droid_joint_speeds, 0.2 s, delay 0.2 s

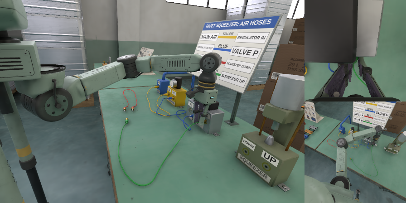R joints -24 101 83 86 79 98 128, 752 -192 61, 0 1 -100, -20 -98 -1, 13. Torso joints 581. Base. Camera 245 -564 382, 52 76 -38, 83 -55 4

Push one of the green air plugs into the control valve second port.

[0.00, 0.00, 0.00, -0.01, 0.00, 0.00, 0.00, 0.75, 0.000, -0.002, 0.000, 0.00]
